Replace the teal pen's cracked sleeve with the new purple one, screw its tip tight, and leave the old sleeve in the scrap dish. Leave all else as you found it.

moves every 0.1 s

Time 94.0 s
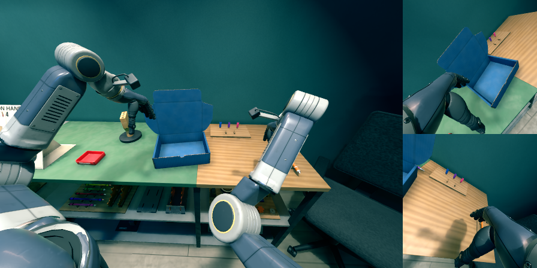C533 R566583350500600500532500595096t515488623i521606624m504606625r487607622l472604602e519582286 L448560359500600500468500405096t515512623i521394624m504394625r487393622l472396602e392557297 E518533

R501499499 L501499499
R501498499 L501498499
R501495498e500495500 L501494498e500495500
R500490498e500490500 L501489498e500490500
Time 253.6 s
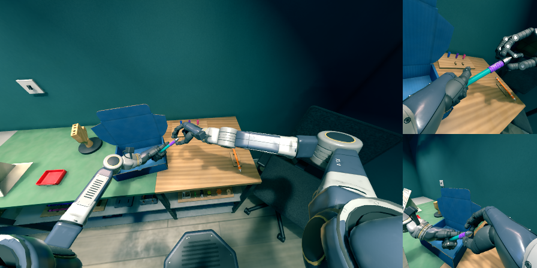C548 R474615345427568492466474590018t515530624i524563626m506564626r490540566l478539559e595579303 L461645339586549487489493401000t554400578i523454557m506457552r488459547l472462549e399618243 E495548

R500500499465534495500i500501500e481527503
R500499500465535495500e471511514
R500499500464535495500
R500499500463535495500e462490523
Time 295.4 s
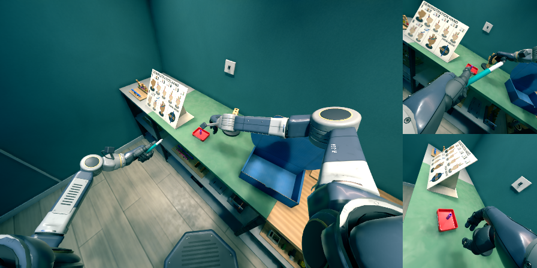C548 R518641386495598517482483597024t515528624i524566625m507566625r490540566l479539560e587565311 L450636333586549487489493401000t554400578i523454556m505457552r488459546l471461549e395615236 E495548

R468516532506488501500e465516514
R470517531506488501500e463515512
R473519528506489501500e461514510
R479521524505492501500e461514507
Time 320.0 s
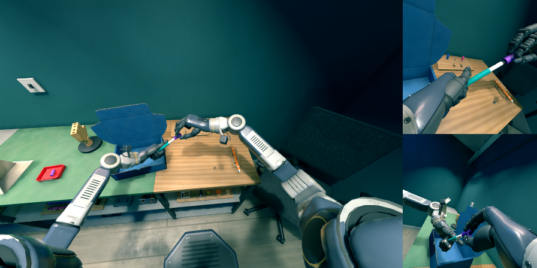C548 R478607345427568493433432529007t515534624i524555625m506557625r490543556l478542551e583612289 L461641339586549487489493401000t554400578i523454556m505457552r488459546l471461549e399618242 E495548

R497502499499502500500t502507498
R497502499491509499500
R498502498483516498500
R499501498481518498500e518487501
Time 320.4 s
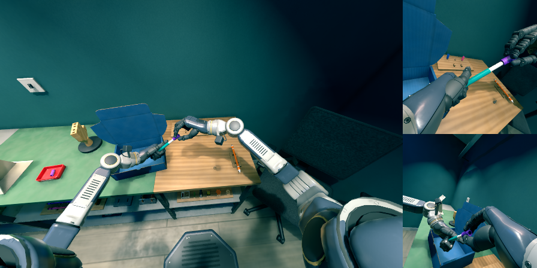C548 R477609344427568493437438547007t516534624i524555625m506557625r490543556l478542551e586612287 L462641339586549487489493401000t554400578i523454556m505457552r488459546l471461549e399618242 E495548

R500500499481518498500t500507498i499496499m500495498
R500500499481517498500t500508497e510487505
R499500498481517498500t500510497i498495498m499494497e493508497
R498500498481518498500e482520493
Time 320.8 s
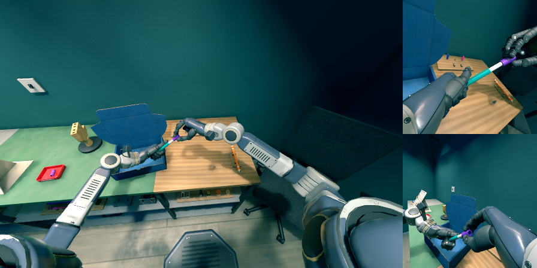C548 R476609344427568492452458577007t516534624i524555625m506557625r490543556l478542551e589609288 L461641339586549487489493401000t554400578i523454556m505457552r488459546l471461549e399618242 E495548

R498500499480519498500i499495498
R499500500479520497500 Li500500501m500499502r500500503l500499501
R500501501478521497500
R500500500483517498500 Ll500499501
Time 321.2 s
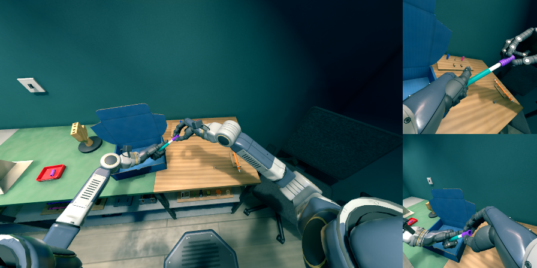C548 R475609345427568492478487597006t516535624i524555625m506557625r490543556l478542551e580614289 L462641339586549487489494401000t554400578i523454557m505457553r488459548l471461550e399618243 E495548

R500500499492509499500 Li500499498m500498499r499498497l500499498
hold
R501499499
hold
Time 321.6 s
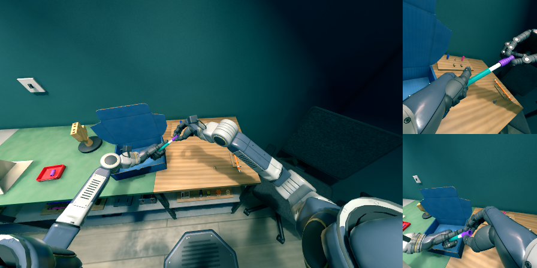C548 R475609345427568493486494599006t516535624i524555625m506557625r490543556l478542551e578614290 L462641339586549487489493401000t554400578i523454556m505457552r487459546l472461549e399618242 E495548

R499501499
R496504499 Lm500498501
R493506498
R492507498499500500500t499509497
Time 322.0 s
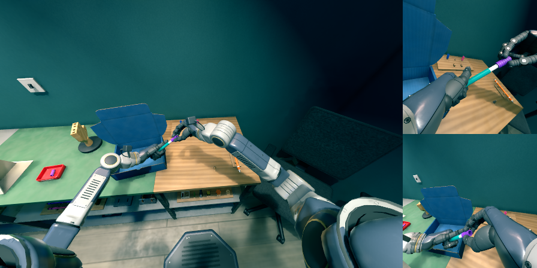C548 R474611345427568493485494599006t516535624i524555625m506557625r490543556l478542551e577615290 L462641339586549487489493401000t554400578i523454556m505457552r487459546l472461549e399618243 E495548

R492507498 Li500500501m500499502r500500503l500499501
R492506499
R494504499t500508498i499497499m500495498 Li500499499m500498500r500499499l500499499
R498502498t500506498i499498499m500496498
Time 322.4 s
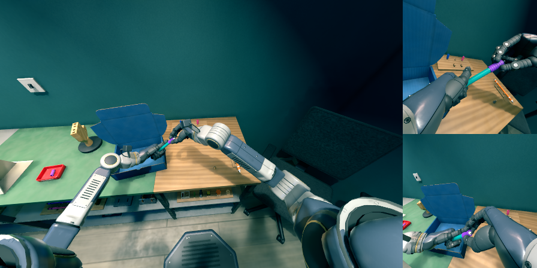C548 R470614344427568492485495599006t515534624i524554625m506557625r490543556l478542551e575616290 L462641339586549487489493401000t554400578i523454557m505457553r488459548l472461550e399618242 E495548

hold
hold
hold
Rt500504499i500498499m500498499
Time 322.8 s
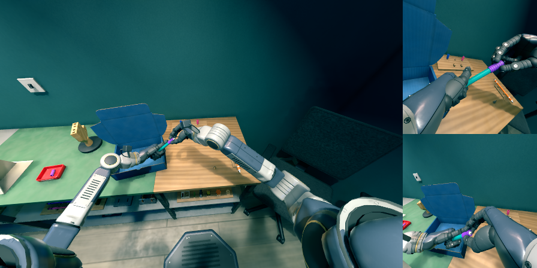C548 R470614344427568493485495599007t515534624i524555625m506557625r490543556l478542551e575616290 L461641339587548487489493401000t554400578i523454556m506457552r488459546l472461549e399618242 E495548

Rt500501500i500499500m500499500
Rt500499500i500501500m500501500
R501499499t500497500i500503500m500503500
R504496499t500496500i500504500m500504500
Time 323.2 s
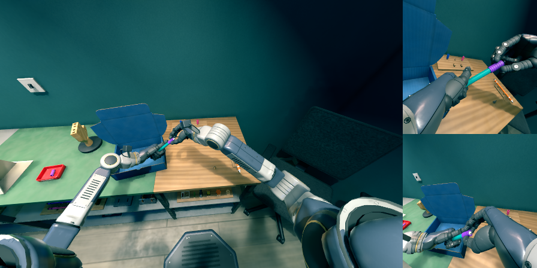C548 R470614344427568492485495599010t515532624i524556625m506559625r490543556l478542551e575616290 L462641339587548487489493401000t554400578i523454556m506457552r488459546l472461549e399618242 E495548

R508492500t500494500i500509500m500508500r500499502l500499501
R512488501t500496500m500506500r500498504l500498504
R516486501501499500500i500506500r500499503l500499503e512493502
R522489501502497497500r500499506l501499505e517490502
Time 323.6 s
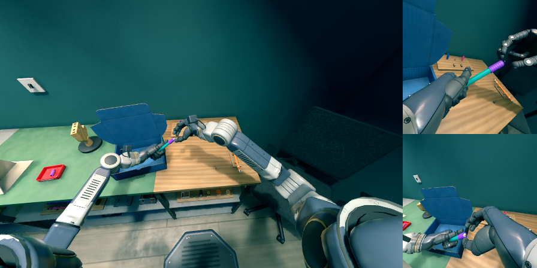C548 R476609345428569492484494599023t514527624i524565625m506566625r490541559l478540554e578614290 L462641339586549487489493401000t554400578i523454556m506457552r488459546l472461549e399618242 E495548

R527494501503494494500l500500503e521488501
R534499502506489490500r500500504l500500503
R540505502508486486500m501500500r500500502l500500502
R541510501508485484500r500500502
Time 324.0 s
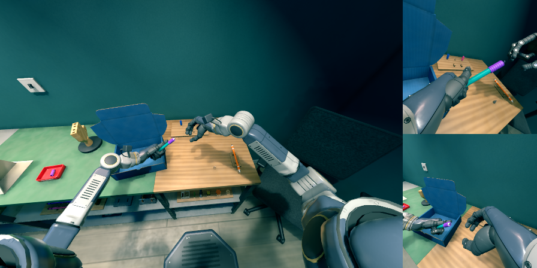C548 R492610346443581489467490594024t514527624i524566625m506566625r490541564l478540558e589608289 L461641339586549487489493401000t554400578i523454556m506457552r488459546l472461549e399618242 E495548

R540514501508484484500
R537522500508484484500r500499501l501500501
R533530500509484484500e517492490
R527537499509485485500e513496490
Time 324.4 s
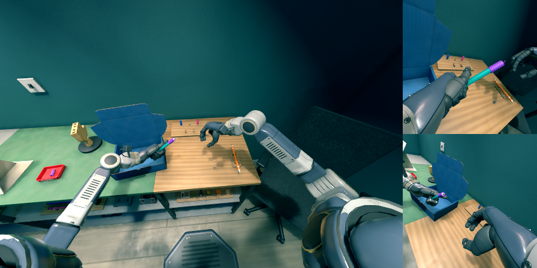C548 R507620346464593488445490583024t514527624i524566625m507566625r490540566l479540559e598604285 L461641339586549487489493401000t554400578i523454556m506457552r488459546l472461549e399618242 E495548

R523542499508486486500l500499501
R519546499507487487500
R516547498507488488500
R515547497506489488500e501505492
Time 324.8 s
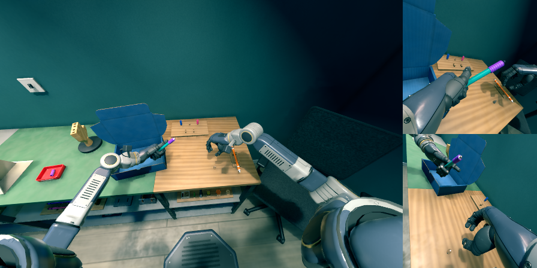C548 R518643346488599494426495568024t514527624i524566625m507566625r490540566l479539560e600606280 L461641339586549487489493401000t554400578i523454556m506457552r488459546l472461549e399618242 E495548

R515545498506490489500e501502494
R511539499505492492500
R507531499503495494500
R503521499502497497500
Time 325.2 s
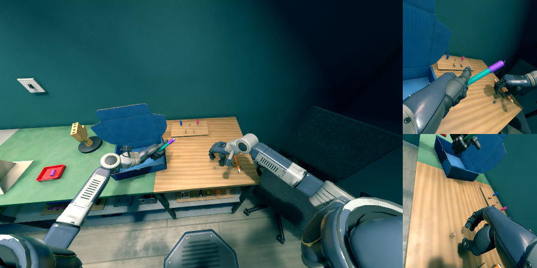C548 R522659346499600499420500560024t514527624i524566625m507566625r490540566l479539560e599608277 L461641339586549487489493401000t554400578i523454556m506457552r488459546l472461549e399618243 E495548

R501513498
R500505499
R500501499
hold
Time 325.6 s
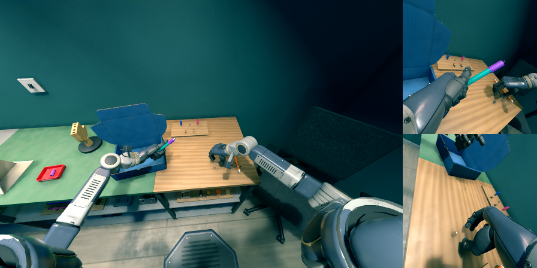C548 R522662346500600500419500559024t514527624i524566625m507566625r490540566l479539560e598610276 L461641339586549487489493401000t554400578i523454556m506457552r488459546l472461549e399618243 E495548

hold
R499501496
R498504492
R497509488
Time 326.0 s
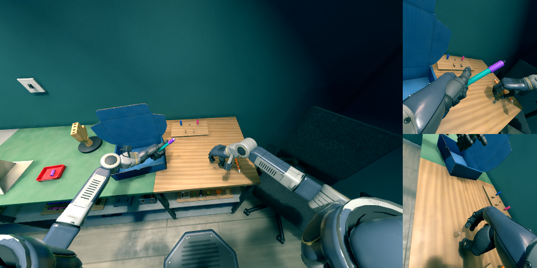C548 R522664343500600500419500559024t514527624i524566625m507566625r490540566l479539560e598610275 L461641339586549487489493401000t554400578i523454556m506457552r488459546l472461549e399618242 E495548

R497513486500501500500
R498514490
R500514496
R500512499
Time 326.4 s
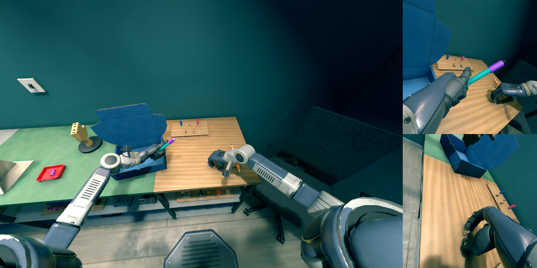C548 R521670340500600500420500559024t514527624i524566625m507566625r490540566l479539560e597614271 L461641339586549487489493401000t554400578i523454556m506457552r488459546l472461549e399618243 E495548

R500508499
R500504499
R500501499
hold
hold
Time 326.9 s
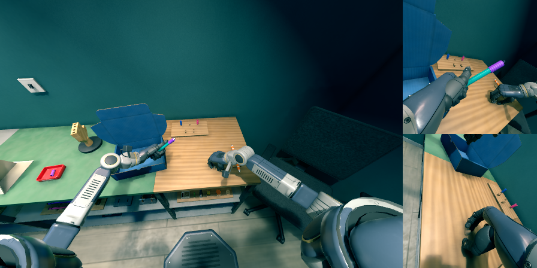C548 R521672340500600500420500559024t514527624i524566625m507566625r490540566l479539560e596614271 L461641339586549487489493401000t554400578i523454556m506457552r488459546l472461549e399618243 E495548

R500499499500499500500t501503500i500498500m500496500
R500499500t501504500i500497500m500495500
Rm500495500
Rt500503500i500497500m500495500
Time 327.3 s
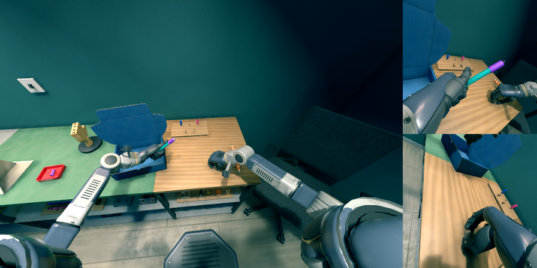C548 R521672340500600500419500559016t515531624i524563625m507561625r490540566l479539560e596614271 L461641339586549487489493401000t554400578i523454556m506457552r488459546l472461549e399618243 E495548

Rt500503500i500497500m500495500
Ri500497501m500495500
Rt500503501i500496501m500495500
Rt500503500i500495500m500494500
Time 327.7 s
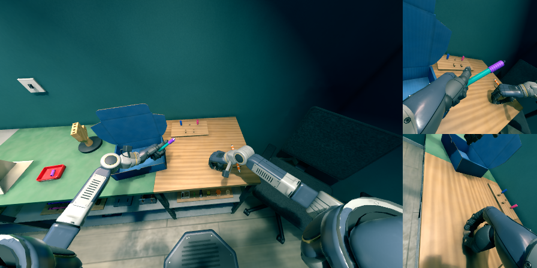C548 R521672341500600500419500559009t515533625i524559626m507555626r490540566l479539560e596614271 L461641339586549487489493401000t554400578i523454556m506457552r488459546l472461549e399618243 E495548

Rt500499500i500493499m500499499
Rt500503499i499497499m499498499
Rt500509498i499497499m499497498r500500499l500501498
R500495499t501512497m499496498r500500497l501500497e503497503
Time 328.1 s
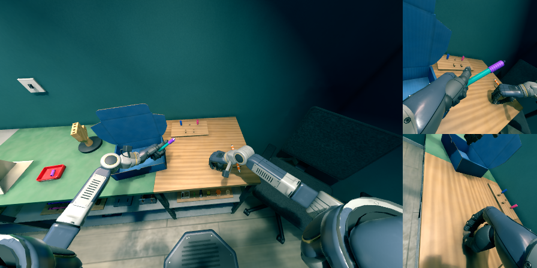C548 R521672340500600500419500559007t515534624i524557626m506554625r490540565l479539559e596614271 L461641339586549487489493401000t554400578i523454556m506457552r488459546l472461549e399618243 E495548

R500489499l501500497e504495504
R499480499501499502500i499495498r500500497l501500497e505494504
R497471500501498504500t501508498r500500497
R494462500501496506500i499494498r500500497l500500498
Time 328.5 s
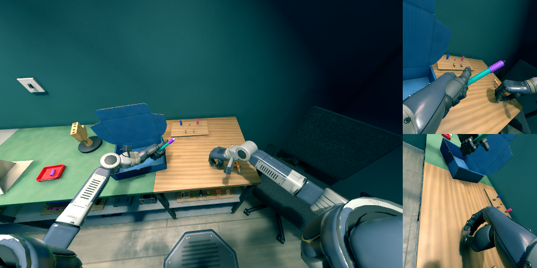C548 R520661341496600501418496557006t515535624i524558626m506553625r491540561l479539555e599611272 L461641339586549487489493401000t554400578i523454556m506457552r488459546l472461549e399618243 E495548

R491455501501494508500r500500497l500500498
R490452502501494510500
R490452502501494510500t501510497i498493498m500496499r500501498l500501498e505489509
R491452502501494510500t501511497l500501498e504488510
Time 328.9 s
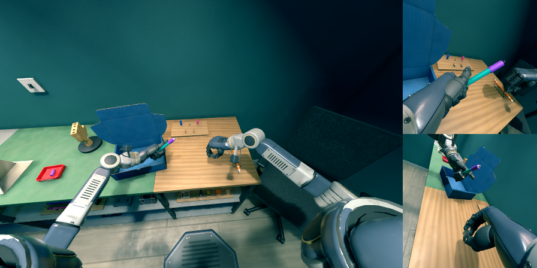C548 R515640342482598502414483549005t515535624i524558626m506552625r491540558l479540553e602607276 L461641339586549487489493401000t554400578i523454556m506457552r488459546l472461549e399618243 E495548

R490452501502494510500t501509497m500497499r499501498e502490511
R486453501502493512500t501510496i498492497r499501498l500501499e499493512
R482455502502492513500t501511497i498491497l500501499
R476460503502491515500r500501499
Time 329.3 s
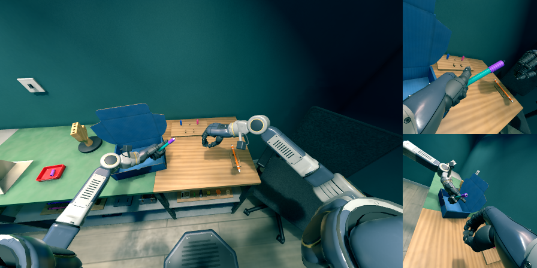C548 R507619343464593502414466538004t515536624i524558626m506551624r490541557l478541551e601603281 L461641339586549487489493401000t554400578i523454556m506457552r488459546l472461549e398618243 E495548

R470466503502490518500r500502499l500501499
R464475503503489520500
R461482503503489520500
R462488502503489518500e469513513
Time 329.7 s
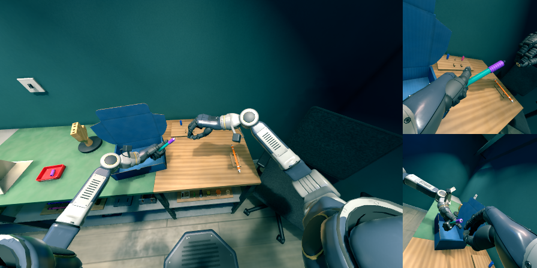C548 R490608345438579497423440522004t515536624i524558626m506552625r490543556l478542551e590609287 L461641339586549487489493401000t554400578i523454556m506457552r488459546l472461549e399618242 E495548

R464492502503490517500e470510512
R471497501502493513500
R478502499501496507500
R486505498t501508497
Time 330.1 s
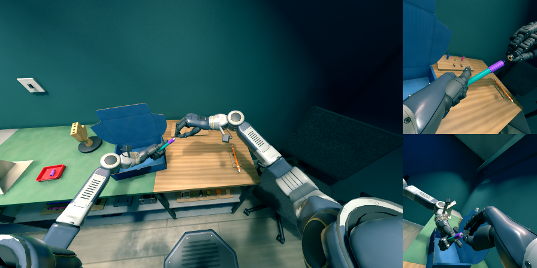C548 R477608346428568493431429513004t515536624i524558626m506552625r490543556l478542551e580612291 L462641339586549487489493401000t554400578i523454556m506457552r488459546l472461549e399618242 E495548

R492506498500500501500t501507497i498492497m500499499
R497504498t501507498
hold
Rt501508498i499493498m501500500
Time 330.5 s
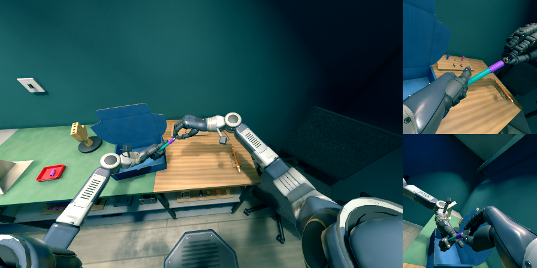C548 R476609345427568493432428513005t515535624i524558626m506552624r490543556l478542551e578613291 L462641339586549487489493401000t554400578i523454556m506457552r488459546l472461549e399618242 E495548

hold
R500499499502498501500
R501498499511490502500
R501498498522481503500
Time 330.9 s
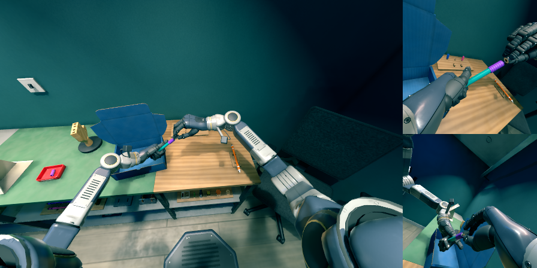C548 R476609345427568493432426497005t515535624i525558626m507552624r490543556l478542551e576613293 L462641339586549487489493401000t554400578i523454556m506457552r488459546l472461549e399618243 E495548

R500499498530473503500e482478529
R499500499534469504500
R499499500527474503500t502510497i498492497m499498500
R499500499518483502500t502511497
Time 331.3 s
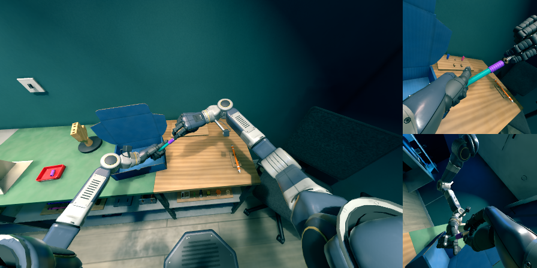C548 R475609345426567493448437442005t515535624i525558626m506552625r490543556l478542551e568603304 L462641338586549487489493401000t554400578i523454556m506457552r488459546l472461549e399618242 E495548

R499500498515487502500t502511496i497491496m500497499
R499499498514487501500t502508497i498493497m500499499
R499499498514487501500t502507498
R499500497514488501500
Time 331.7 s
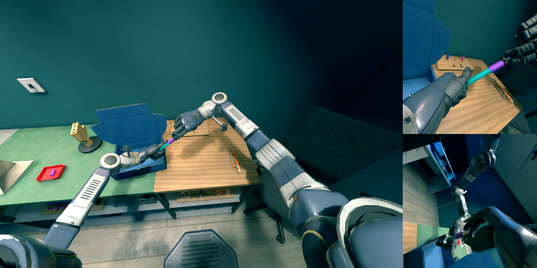C548 R475609345426567493463451421005t515535624i524558626m506552624r490543556l478542551e562597310 L462641338586549487489493401000t554400578i523454556m506457552r488459546l472461549e399618242 E495548

R500500497514488501500e492485509
R502501497514487501500
R502501498513487501500
R501501499513488501500
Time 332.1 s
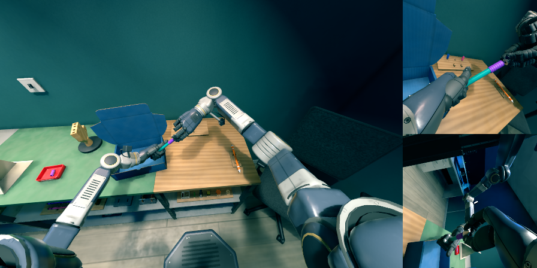C548 R475610344427567493481469407005t515535624i524558625m506552624r490543556l478542551e559591313 L462641338586549487489493401000t554400578i523454556m506457552r488459546l472461549e399618242 E495548

R500501500514488501500
R500500501514487501500 Li500500501m500499502r500500503l500499501
R499499499514487502500t501509498 Lm500499501
R499499498514488502500t501510497i498492497 Lr500499502
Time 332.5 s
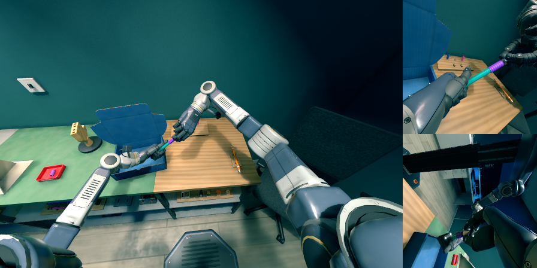C548 R474610345426567493500490400005t515535624i524558626m506552624r490543556l478542551e555586316 L462641338587548487489493401000t554400578i523454557m506457552r488459549l472461550e399618242 E495548

R500499498513488501500t501509497 Lm500499501r500499501l500499501
R500499497513487501500t501508498i498492498e495486504 Li500499498m500498500r500499499l500500499
R500500497514487501500 Lr500499497l500500497
R501500498513488501500 Li500499501m500499501r500500502l500499501
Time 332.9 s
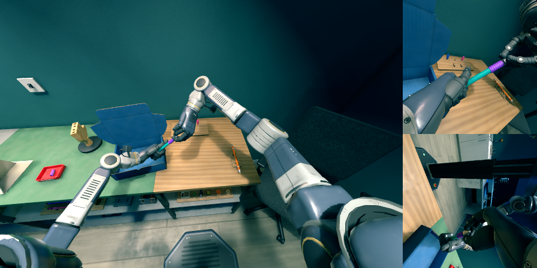C548 R474610344427568493519511403005t516535625i524558626m506552624r490543556l478542551e553581317 L462641338586549487489494401000t554400578i523454556m506457552r488459547l472462549e399618242 E495548

R501500498508493501500 Li500499500r500500502l500499501
Lr500499501
Li500499500r500499501l500499501
Li501499498m499498499r500499498l500500498
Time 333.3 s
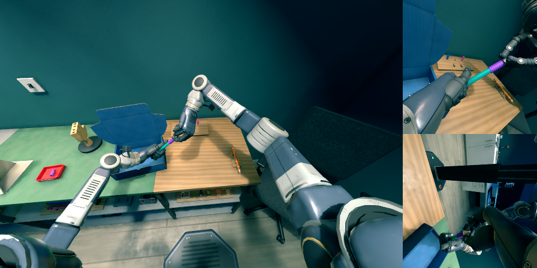C548 R474610344427568493523516404005t516535625i524558626m506551624r490543556l478542551e553580318 L462641338586549487489494401000t554400578i523454558m506457553r488459549l472461552e399618242 E495548

R501500499498501500500 Lr500498497l499500496
R500500499491509499500t499509497m501501500
R499500498481518498500 Lm500498500
R500500499472526497500 Ll500499499
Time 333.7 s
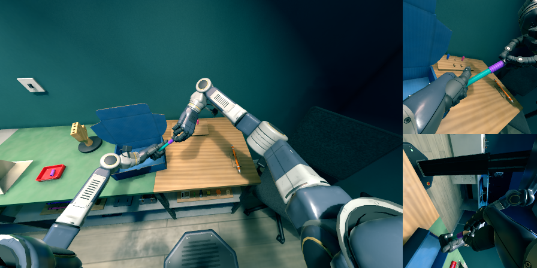C548 R474610344427568493504495400005t514535624i524558626m507553624r490543556l478542551e553583317 L462641338587549487489494401000t554400578i523454556m505457552r488458547l471462549e399618242 E495548

R500500499466532496500e516526489 Li500499500m500499501r500500502l500499501
R501500499463535496500t502510497i498492497m500498500
R501500499463535497500t504511497i498492497 Ll500499501
R501500499463535497500m499497499e528537474 Lm500499501r500499502l500499501
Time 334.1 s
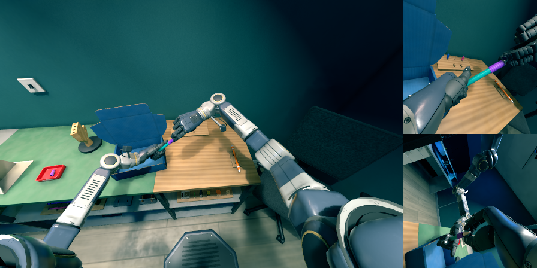C548 R474610345427568494455446429005t513535624i524557626m507553625r490543556l478542551e562597310 L461641338587548487489494401000t554400578i523454557m505457552r488459548l471461550e399618242 E495548

R501501499463535497500
R501501499462535497500t505512496 Ll500499501
R500501499463535497500e525529465 Li500499498m500498500r500499498l500500498
R500500499464534496500 Lr499498496l500500496
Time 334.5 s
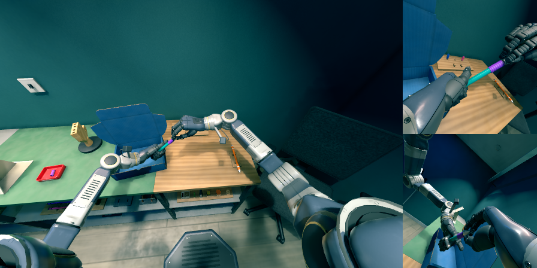C548 R474611345427568493432427499004t514536624i524558626m506552625r490543556l478542551e574611295 L461641339587548487489493401000t554400578i523454557m505457552r488459548l471461551e399618242 E495548

R501500498466532497500 Li500499500m500499501r500499501l500499501
R500500498473526498500t504511497i498490496e524501485 Lm500499501r500499501l500499501
R500500499480520498500e528484501 Li500500501r500500502
R500500499483516498500e529471511 Lm500499501r500500502l500499501
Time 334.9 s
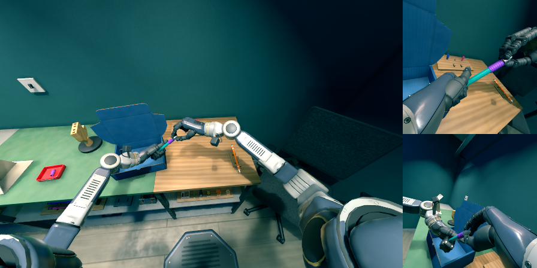C548 R474611345427568494439439550005t513535624i524557626m506552624r490543556l478542551e585611289 L461641339587548487489494401000t554400578i523454557m505457553r488459549l471461551e399618242 E495548

R500500498483515498500e529459518 Li500499500
R501501498484515498500
R501501498487513499500e514462517 Li500499500m500499501r500499501l500499501
R500500498489510499500t505512497i498491497 Li500500501r500500502
